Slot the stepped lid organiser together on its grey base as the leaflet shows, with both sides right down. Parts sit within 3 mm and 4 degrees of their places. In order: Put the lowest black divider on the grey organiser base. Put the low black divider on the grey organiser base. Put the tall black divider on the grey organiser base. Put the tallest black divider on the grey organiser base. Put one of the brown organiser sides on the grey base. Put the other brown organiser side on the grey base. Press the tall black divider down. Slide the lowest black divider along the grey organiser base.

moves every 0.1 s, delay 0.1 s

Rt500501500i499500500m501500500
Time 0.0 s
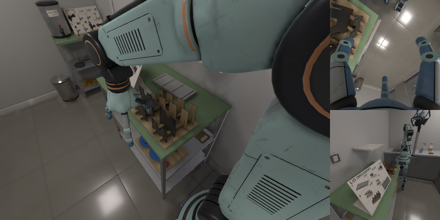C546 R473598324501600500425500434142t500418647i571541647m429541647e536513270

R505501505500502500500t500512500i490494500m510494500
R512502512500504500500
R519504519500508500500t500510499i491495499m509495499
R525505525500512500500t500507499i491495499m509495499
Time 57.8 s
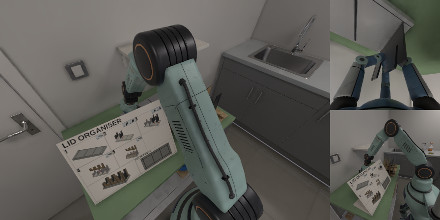C546 R448655388471591530426499433000t500491646i505504645m495505645e502537318

R498505501
R500507500
R501506498
R502504497
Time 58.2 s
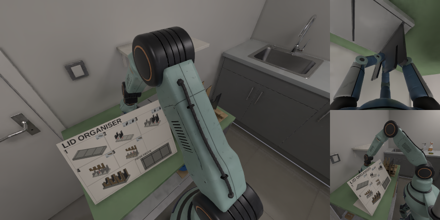C546 R448657388470591529427498432000t500491646i505504645m495505645e501539319

R501504499499500499500
R500506501498500498500
R498511502497500497500
R497512503496500496500
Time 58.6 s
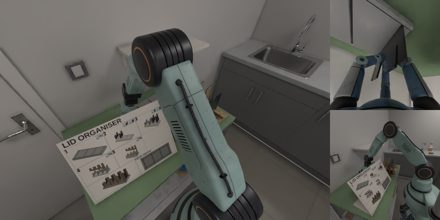C546 R448659388472592528427498432000t500491646i505505645m495505645e501540320

R498508502
hold
Rt500530477
R500502500
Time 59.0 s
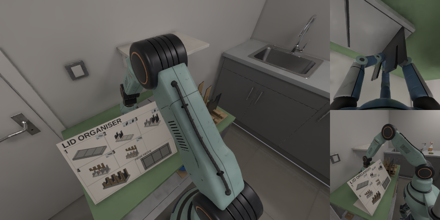C546 R447662389475594525427498432000t500491645i505505645m495505645e499543322

R500502499
R497501497
R493500493
R490500490
R486500486
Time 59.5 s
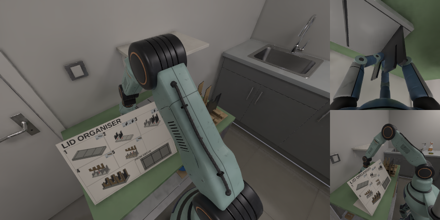C546 R446662387475594525427499432000t500489646i505502645m496503645e498543321

R481500482t500533476
R476500478
R475501476
R475501476
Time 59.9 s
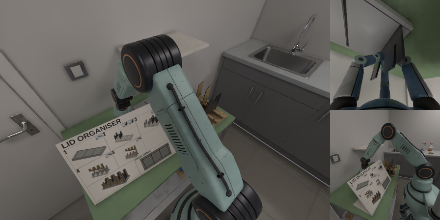C546 R439662381476594525426499432000t500488646i505501645m496502644e495542318

R475500477
R475501477
R476501477
R474501475t500535475m533482465
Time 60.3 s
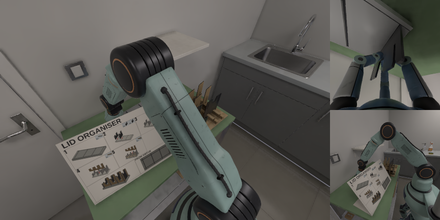C546 R431662373476594525426499433000t500487647i505500645m496501644e490542314

R474501475
R474501476
R475501477
R475501476
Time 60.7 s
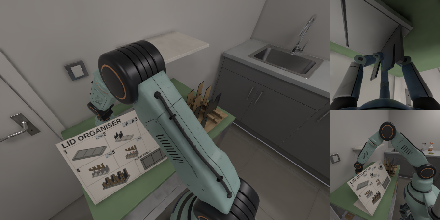C546 R422662364476594526426499432000t500487647i505500645m496501644e486543310

R475501477
R475501477
R475501476i466483465
R475501476
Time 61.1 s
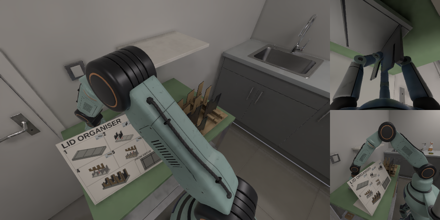C546 R413662356476594526426500433000t500486647i505500644m496500644e482544306

R474501476
R474501476
R479501480
R483501484
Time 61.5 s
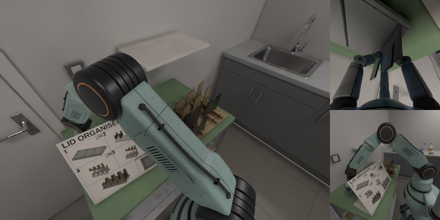C546 R405662348476594526426500433000t500486647i505499644m496500644e478545303

R488500488
R491501492
hold
hold
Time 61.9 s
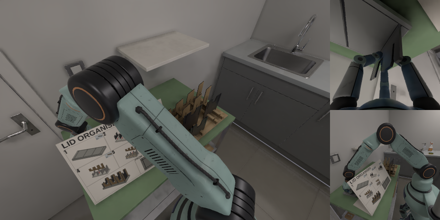C546 R402662346476594526426500433000t500486647i505499644m496500644e476546301

hold
R495501496499500501500
hold
hold
R498500498t500529483i472487476m527486476
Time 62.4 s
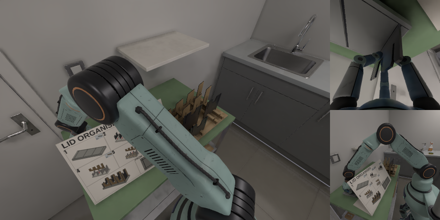C546 R402662346476594525426499433000t500486647i505499644m496500644e476546301

R500500500t500510495i489495493m510495493
Rt500499500i501500500m499500500
Rt500496500i502501500m498501500
R499501500t500495500i504502500m496502500
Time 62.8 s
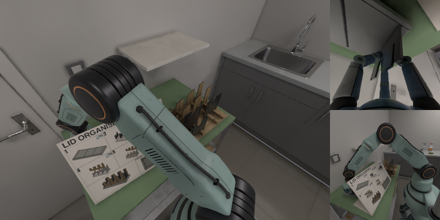C546 R403662346476594525426499433002t500485648i506501645m495501644e477546301

R499499500t500490499i510507501m489507501
R500491500t500492499i510508501m489508502
R500482500t500498499i508507501m491507502
R500475500t500502500i504505501m495504501
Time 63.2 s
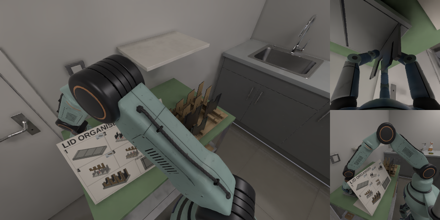C546 R403660346475594525426498433021t500476647i515506646m486507645e477545301

R500470500499502500500t500503500
R501461502499505499500
R501453503499507498500m499501500
R502449505498509498500
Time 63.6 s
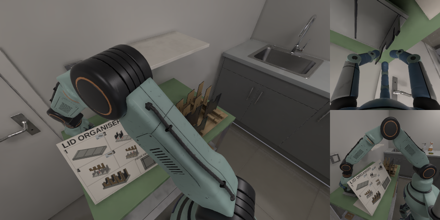C546 R403647346476594525424498435027t500478647i518511647m482510646e482539299

R505449507498510499500
R509450512498511499500i501500500
R514452516497512498500
R523460520497514498500
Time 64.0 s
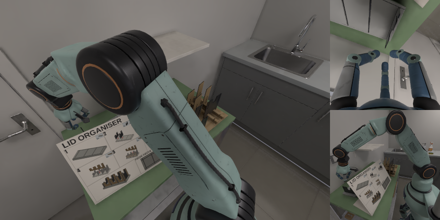C546 R405624350482595526415498447028t500478647i518511647m481511646e488533296

R532469521497515498500
R542476519497515498500
R547483515497516498500
R550487511497517498500
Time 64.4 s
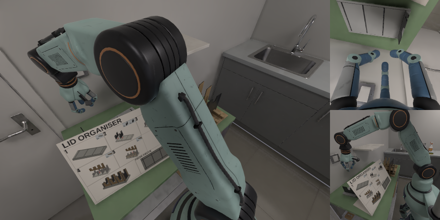C546 R419609358490596524406498467028t500478647i519511647m481511646e496529297

R551489507496517498500
R552490503496517499500
R553491501496517499500
R553492500496517499500
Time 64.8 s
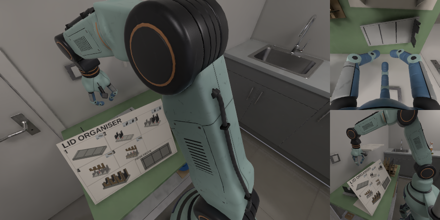C546 R442604362497598521400498493028t500478647i519511647m481511646e508522294

R552493499496518499500
R553493498496518499500
R552494497496517500500
R553496496496517500500
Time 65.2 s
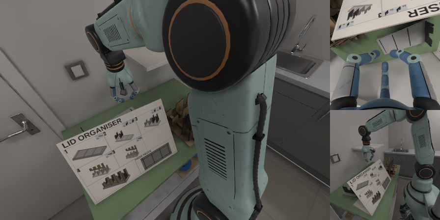C546 R465601361502599515402499519028t500478647i519511647m481511646e520517288

R553497497496517500500
R552499497496516501500
R554502497496516501500
R554505498497515500500
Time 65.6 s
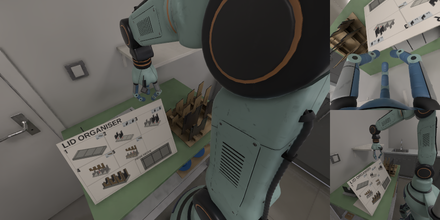C546 R488599359503600509410498543028t500478647i519511647m481511646e529514281

R553507499497514500500
R553510500497514500500
R552514501498513501500
R551519502498511501500
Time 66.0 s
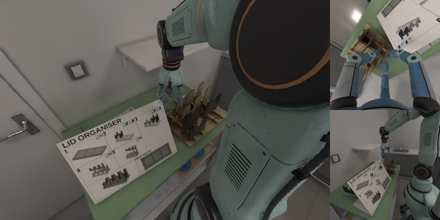C546 R512602358502600504422499562028t500478647i519511647m481511646e533513276

R550522503498510500500
R547527505499509500500
R543531506499508500500
R538533507
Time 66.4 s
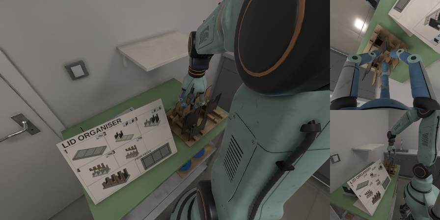C546 R533612359500600501433499574028t500478647i519511647m481511646e534513280

R530531507500502499500
R519527505
R510519503
R504511502
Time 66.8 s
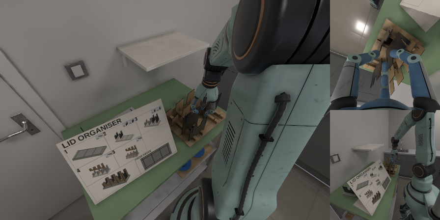C546 R546625362499600500437500577028t500478647i519511647m481511646e536515289

hold
hold
hold
hold
R500511501
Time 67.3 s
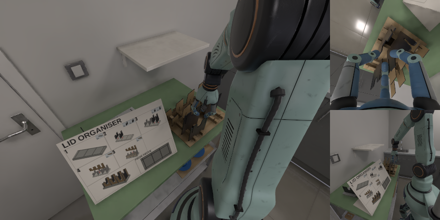C546 R547627362500600500436500577028t500478647i519511647m481511646e536516291

R499523502
R499533502
R500539502
R500540501
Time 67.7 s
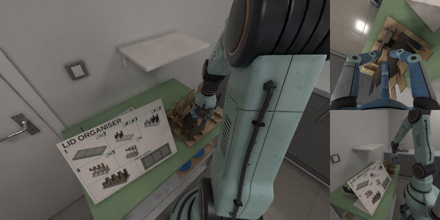C546 R547636363500600500436500577028t500478647i519511647m481511646e537518297

R500539500
R501529499
R502520498
R501510498
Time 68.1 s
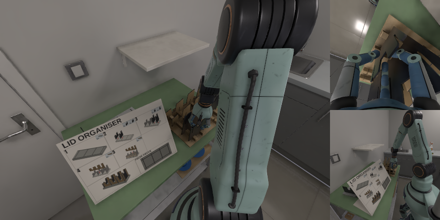C546 R547652363500600500436500577028t500478647i519511647m481511646e538523308

R500503499
hold
hold
R500501500t500505500i495498500m504498500
R500503500
